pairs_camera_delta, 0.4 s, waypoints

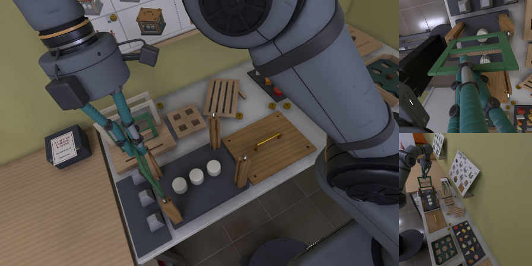R -122 27 413, 21 72 66, -81 -25 54, 11. Base. Camera 670, -9 -56 -82

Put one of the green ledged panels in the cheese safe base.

position x=+8 y=+50 z=+74 grip=-11 | base forward=+0 left=+0 turn_left=+0.0
